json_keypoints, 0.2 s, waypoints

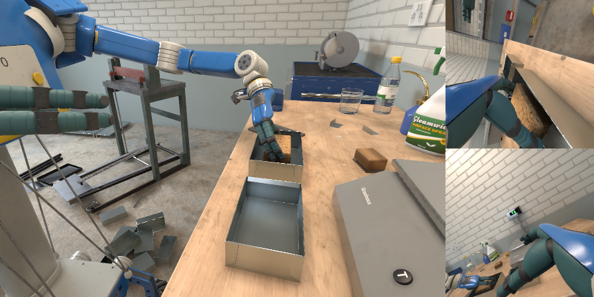R 473 -274 238, 48 85 -23, 87 -45 19, 96, tips 15 -12 123, 21 106 124, 4 106 125. L 724 68 51, 53 -10 -84, 14 99 -3, 96, tips 15 14 121, 21 -110 121, 4 -107 125. Camera 664 -490 309, -13 89 -44, 99 14 -1
{"right": {"points": [415.8, -375.8, 265.7, 422.8, -248.4, 227.3, 524.2, -300.2, 249.1], "thumb": [15.0, -12.0, 123.1], "index": [21.2, 105.6, 124.3], "middle": [4.0, 106.3, 125.3]}, "left": {"points": [660.5, 80.3, 152.2, 732.1, 125.7, 49.5, 716.1, 10.9, 53.0], "thumb": [15.2, 13.8, 121.4], "index": [21.4, -110.5, 121.3], "middle": [4.5, -106.6, 125.2]}}

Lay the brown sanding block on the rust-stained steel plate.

{"right": {"points": [415.2, -375.9, 266.0, 422.2, -248.5, 227.4, 523.7, -300.3, 249.4]}, "left": {"points": [659.9, 81.4, 188.5, 731.7, 124.9, 86.0, 716.1, 13.7, 89.5], "thumb": [15.0, -1.8, 124.5], "index": [21.2, -98.6, 125.1], "middle": [4.5, -97.8, 126.1]}}
